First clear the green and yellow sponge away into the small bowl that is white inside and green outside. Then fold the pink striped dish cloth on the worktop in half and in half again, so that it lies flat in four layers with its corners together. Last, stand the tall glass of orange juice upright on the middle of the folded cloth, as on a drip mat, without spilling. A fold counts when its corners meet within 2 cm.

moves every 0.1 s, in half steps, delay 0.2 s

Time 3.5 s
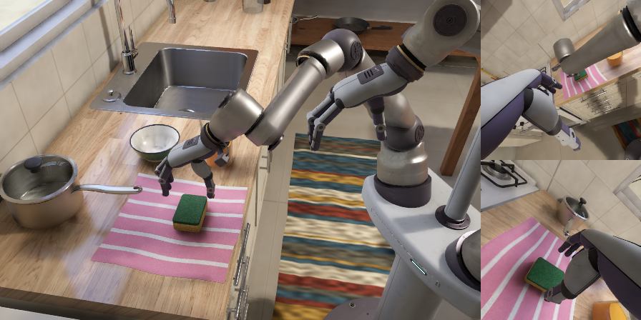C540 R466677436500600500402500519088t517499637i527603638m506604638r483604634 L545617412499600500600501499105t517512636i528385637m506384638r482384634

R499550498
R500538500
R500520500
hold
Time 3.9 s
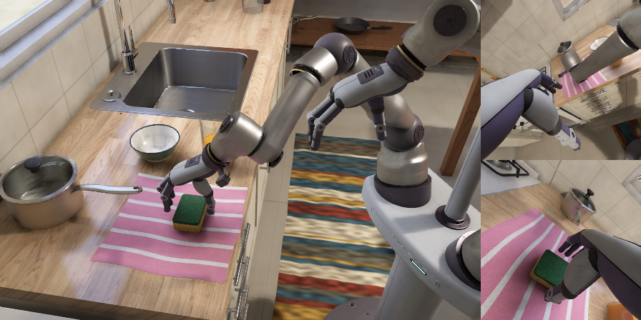C540 R466688436499600500402499518088t517499637i527603638m506604638r483604634 L545617412499600500600501499105t517512636i528385637m505384638r482384634

hold
Rt500501500i500498500m500499500
Rt500506500i499493500m500494500r501494500
Rt500512500i499488500m500488500r501489500
Rt500512500i499487500m500488500r501489500
Rt500511500i499488500m500488500r501489500
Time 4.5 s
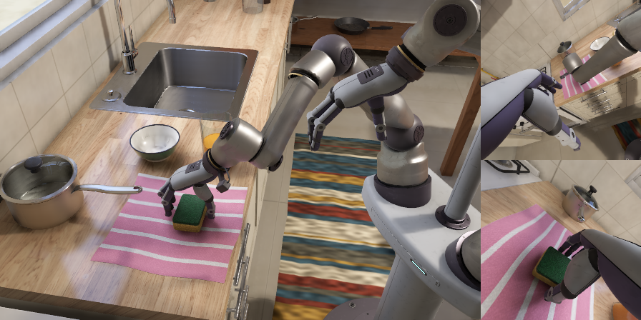C540 R466691436499600500402500518085t517501637i527601638m505602638r484603634 L545617412499600500600501499105t517512636i528385637m506384638r482384634

Rt500510500i499488500m500488500r501488500
Rt500510500i500495500m500490500r501489500
Rt500510500i500495500m500495500r500495500
Rt500500499i500498500m500499500r501494500
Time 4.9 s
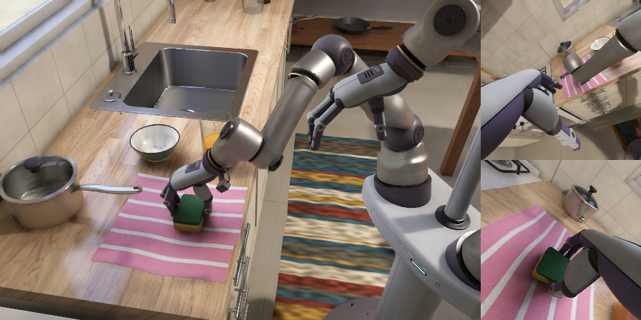C540 R466691436499600500402499518056t517513637i526585638m506586638r485586634 L545617412499600500600501499105t517512636i528385637m505384638r482384634

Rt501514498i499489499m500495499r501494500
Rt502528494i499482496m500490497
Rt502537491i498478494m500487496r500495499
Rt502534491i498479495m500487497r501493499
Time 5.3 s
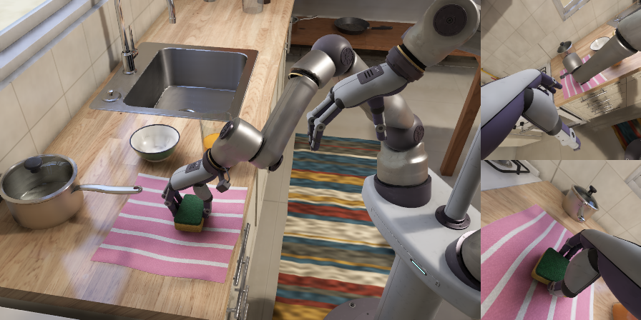C540 R466691436499600500402499518053t517514637i525583638m506584638r485582634 L545617412499600500600501499105t517512636i528385637m505384638r482384634

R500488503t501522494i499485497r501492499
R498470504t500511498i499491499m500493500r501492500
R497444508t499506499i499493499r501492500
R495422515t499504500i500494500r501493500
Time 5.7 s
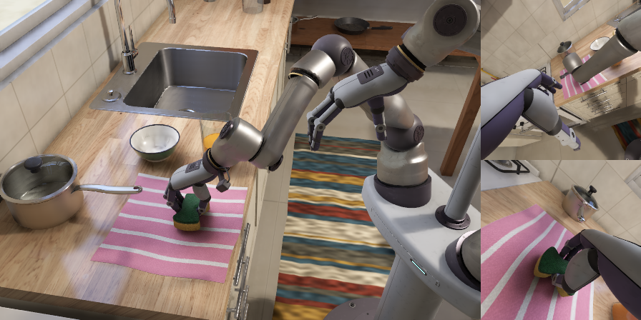C540 R466689437499600500402499518024t518533635i524571637m505574636r486575634 L545617412499600500600501499105t517512636i528385637m506384638r482384634

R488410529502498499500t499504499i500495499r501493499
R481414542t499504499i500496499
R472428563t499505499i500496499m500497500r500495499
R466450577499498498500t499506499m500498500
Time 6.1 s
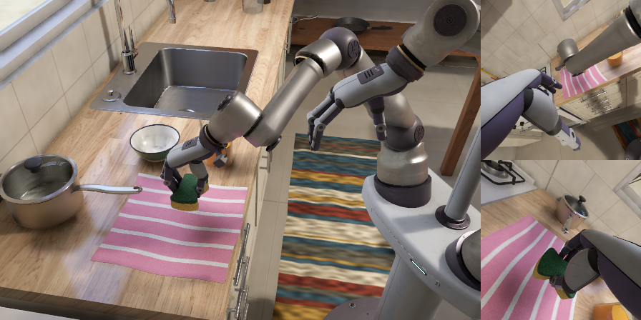C540 R464674440499600500402499518030t518526637i524572638m506572637r486571635 L545617412499600500600501499105t517512636i528385637m506384638r482384634

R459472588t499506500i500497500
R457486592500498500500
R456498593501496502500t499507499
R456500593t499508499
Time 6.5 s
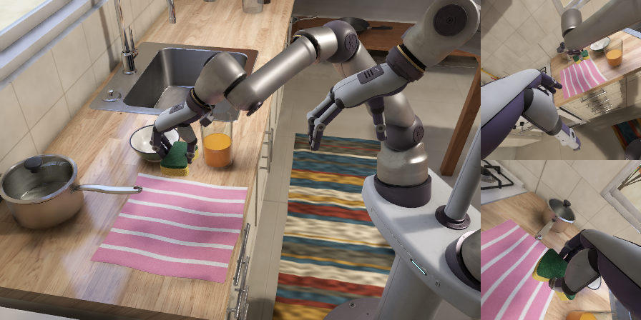C540 R457663457500600500401500517036t518521637i524573638m505572638r487570635 L545617412499600500600501499105t517512636i528385637m505384638r482384634

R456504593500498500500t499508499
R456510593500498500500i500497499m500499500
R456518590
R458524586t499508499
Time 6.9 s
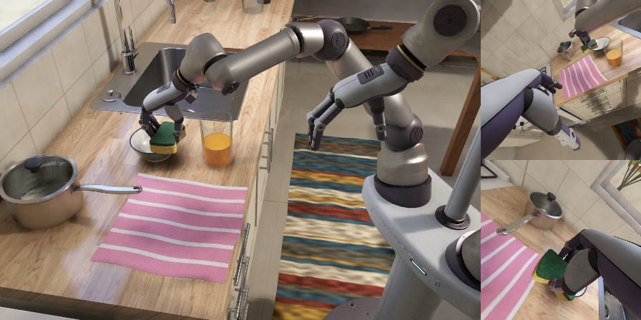C540 R448662477500600500401500514038t517519638i524574639m505572638r487570635 L545617412499600500600501499105t517512636i528385637m506384638r482384634

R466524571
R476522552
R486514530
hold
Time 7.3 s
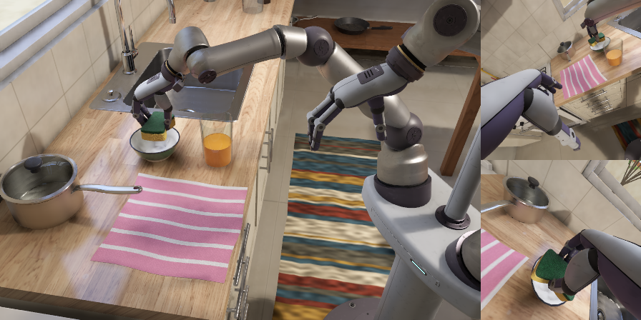C540 R439667496500600500401500514039t517518638i525574638m506573639r487570635 L545617412499600500600501499105t517512636i528385637m506384638r482384634

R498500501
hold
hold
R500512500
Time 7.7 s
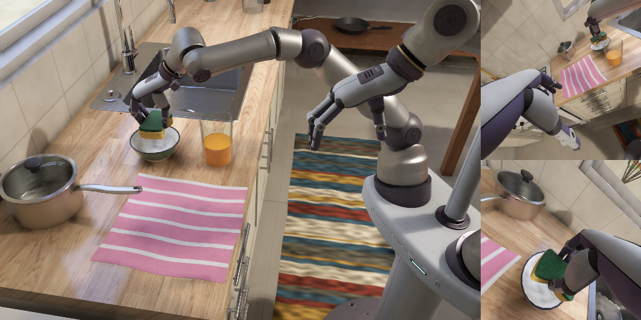C540 R437669500500600500401500514039t517518638i525574638m506573639r487570635 L545617412499600500600501499105t517512636i528385637m506384638r482384634

R500528500
R498542501
R500550503
R498552504
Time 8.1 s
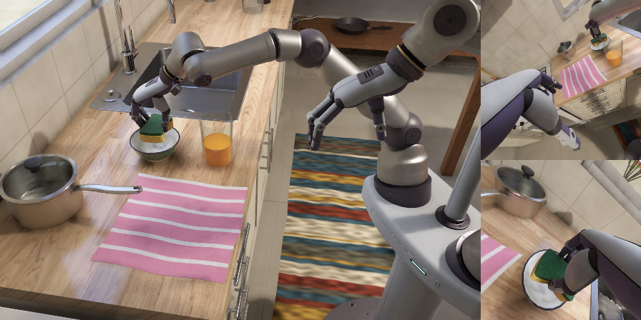C540 R437674500500600500401500514039t517518638i525574638m505573639r487570635 L545617412499600500600501499105t517512636i528385637m506384638r482384634

R498546504
R498532501
R500514500
hold
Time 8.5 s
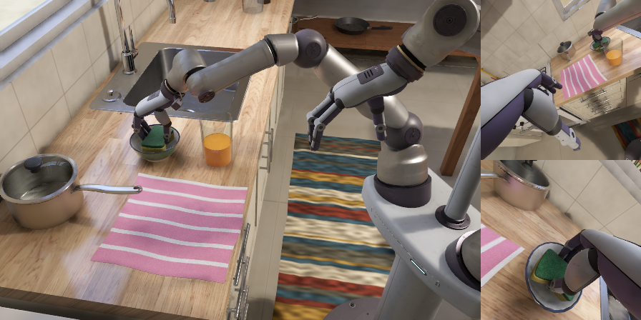C540 R437684501500600500401500514039t517518638i525574638m505573639r487570635 L545617412499600500600501499105t517512636i528385637m505384638r482384634

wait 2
Rt499506499i500499499m500501499r500499499
Rt499500499i501508500m500510500r499510500
Rt499493500i502516500m500515500r499516500
Rt500493499i502516499m500516499r498520499
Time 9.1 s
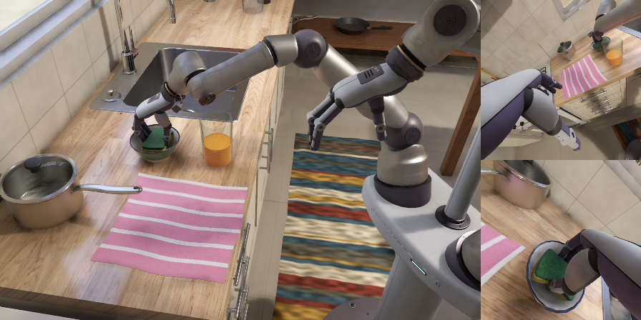C540 R437684501500600500401500514040t517518638i525575638m506573639r487570635 L545617412499600500600501499105t517512636i528385637m505384638r482384634

Rt500494500i501513499m500514499r498517498
Rt500496499i501506499r499512498
Rt500499500i500501500m500503500r500504499
Rm500499500r500499500
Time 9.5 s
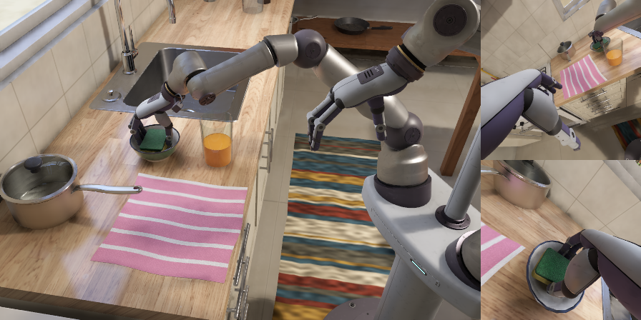C540 R437684501500600500401500514068t517509637i526594638m505593638r484594634 L545617412499600500600501499105t517512636i528385637m505384638r482384634

R500492500
R500480500
R500464500
R500450500500498500500
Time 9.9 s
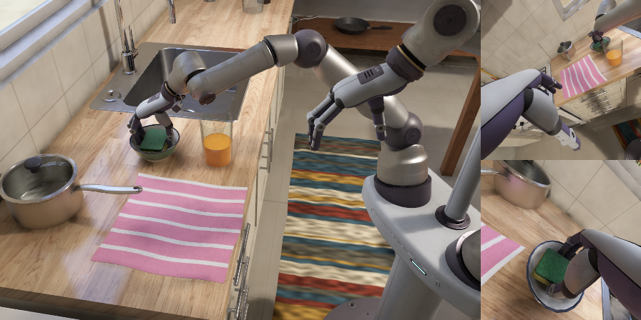C540 R437683501500600500401500514069t516509637i526594638m505594638r484595633 L545617412499600500600501499105t517512636i528385637m506384638r482384634

R502452499
R502464499
R500478500
hold
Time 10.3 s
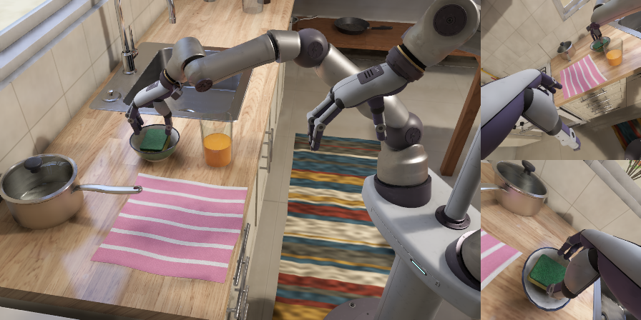C540 R437674501500600500401500513069t516509637i526594638m506594638r484594633 L545617412499600500600501499105t517512636i528385637m506384638r482384634

hold
hold
Ri500499500r500499500 L497502500i500501500r500501500
R503496497t500506500i499493500m500494500r501494500 L485510497t500494501i499506501m500506500r501506500
R505492493t500512500i499488500m500488500r501488500 L468522496500502503500t500489501i499511501m500512500r501512500
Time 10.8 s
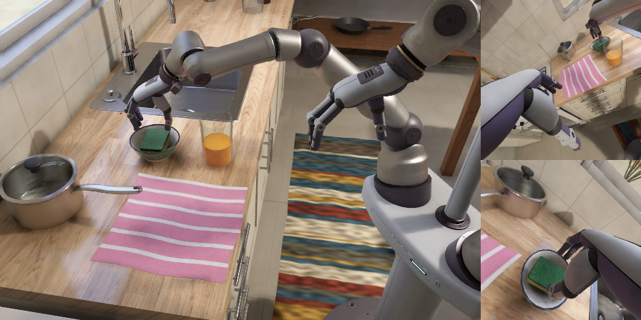C540 R437672501500600500401500513069t516509637i526594638m505594638r484594633 L545617412499600500600501499105t517512636i528385637m506384638r482384634

R508488491t500508500i500495500m500498500r501494500 L446534496500504506500t500488501i499513500m500512500r501512500
R511486485t500499500m500499500r500499500 L427546494501504507500t500488500i499511500m500512500r501512500
R514484480t500502500i500497500m500497500r500497500 L418550494501506507500t500489500i499510500m500512500r501512500
R519480476500498500500t500506499m500496499 L417552492501506507500t500489500i499512500m500512500r501512500
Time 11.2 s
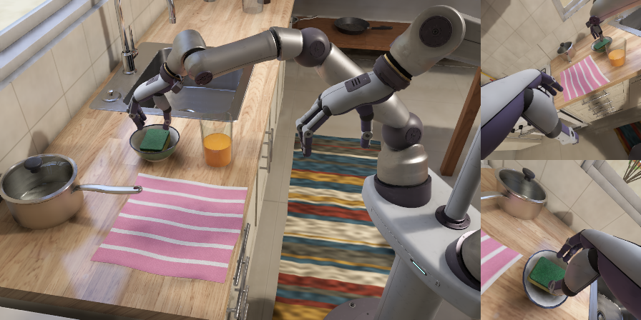C540 R438670499500600500401500513051t517518637i526585638m506586638r485585634 L538622411497600500600503498090t517502637i527396638m505395638r483394634

R522482471t501521496i499488498m500493498 L414554492502504509500t500488500i499511500m500512500r501512500
R525484465500498500500t500502500i500499500m500498500r500499500 L414554492501504510500t500489500i499511500m500512500r501512500
R527490464500498500500t500507499i500495499m500496500 L414554492501506510500t500491500i500505500m500505500r500505500
R527494464500498500500t499491502i500504501m500500501 L414554492502506509500t500498500i500505500m500505500r500505500
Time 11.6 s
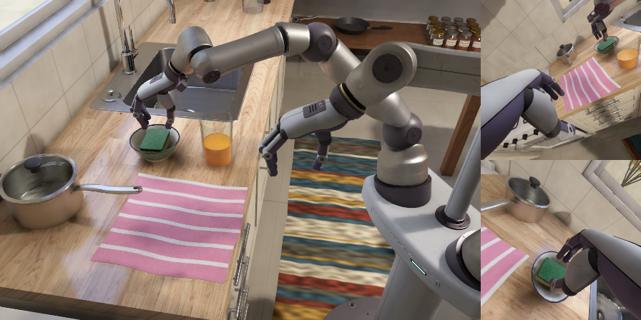C540 R443666493500600500401500512036t517528635i525578637m506582637r485583634 L517635410492600502599508494059t517487637i526411638m506411638r485411634

R528500465500498500500 L414554492501504507500t500498500i500503500
R528504463500496500500 L413554493499504508500t500498500
R527508464 L414552492501506510500t501486498i499509499m500505499
R527512464i500501500m500501500 L413554490501506510500t500498500i500502500m500501500
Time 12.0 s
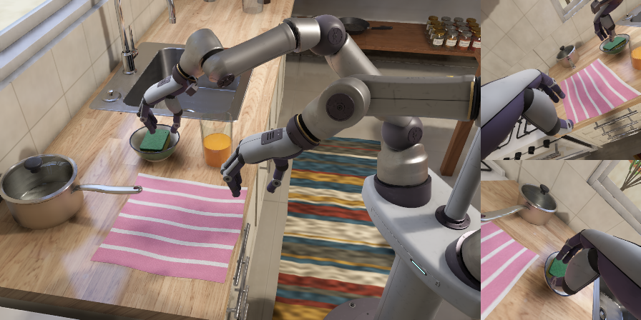C540 R448665486499600501401499511041t516523637i525580638m505581637r485583634 L500645408488599502599513490049t517482637i525417638m506417638r485416634

R527514467500498500500 L411554492501506510500i500499500
R525516465 L413554493502504509500m500498500
R524520466 L414554492501504507500
R524522469499498498500 L414554492499506508500
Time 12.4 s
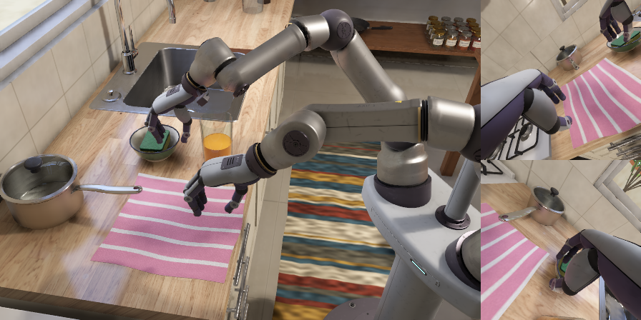C540 R455668477499600501400499509045t516521637i525582638m506582638r485583634 L479659406481598504597519485042t517478637i525419638m505419638r485417634

R524524469 L413554493501506510500
R522526471 L415554493502504509500
R519528473 L431558493501504507500
R516526476 L446564496
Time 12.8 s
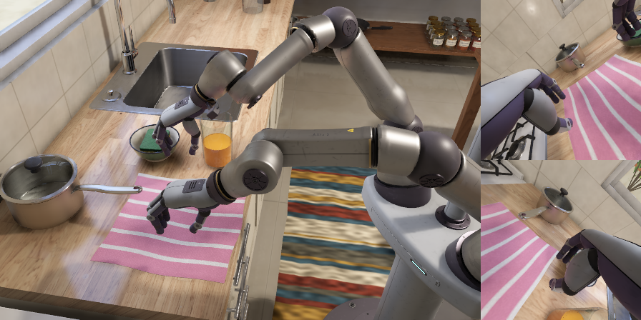C540 R460673470500600500400500508045t516521637i525582638m506582638r485583634 L460671405476597505595525481044t517479637i525418638m506418638r485417634

R514522483 L471558496
R511518485 L490554498500500503500
R509514489 L500538500
R505510493 L500526500
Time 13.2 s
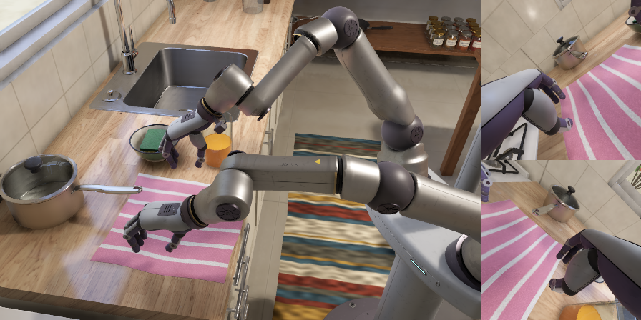C540 R463678465500600500400500508045t516521637i525582638m505582638r485583634 L450683404474596506594527480044t517479637i525418638m505418638r485417634

R503504497 L500512500
R502502499501500502500
R500500500
hold
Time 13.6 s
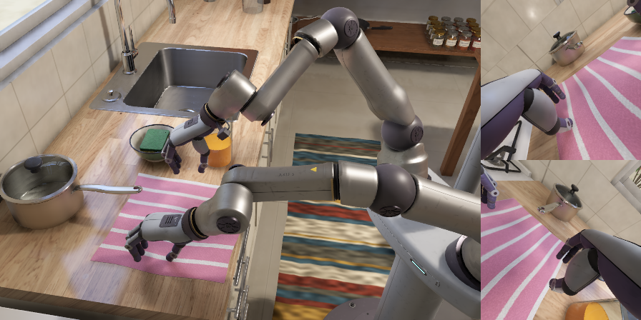C540 R465680464500600500400500508045t516521637i525582638m505582638r485583634 L450689404473596506594528480044t517479637i525418638m506418638r485417634

hold
L500502500
L498504501
L497504500
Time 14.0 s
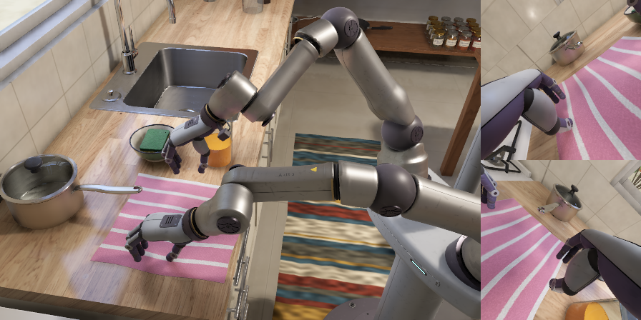C540 R464680464499600501400499508045t516521637i525582638m505582638r485583634 L450689404473596506594528480044t517479637i525418638m506418638r485417634

L497504500
L500506500
L501508502
L508508501499500496500t500501500
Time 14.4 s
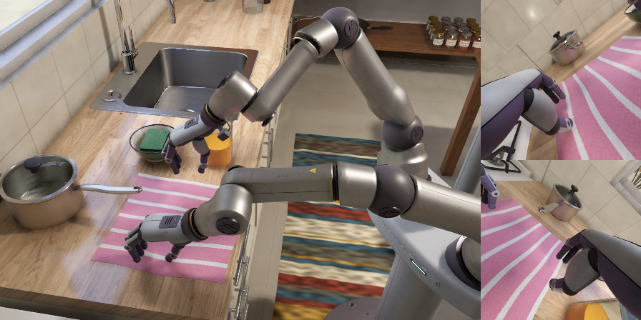C540 R464680464499600501400499508045t516521637i525582638m505582638r485583634 L450689404473596506594528480044t517478637i525418638m506418638r485417634

L518508500499500493500t500502500
L526508499499500490500
L527510498498500489500t500505500
L526510499498500489500
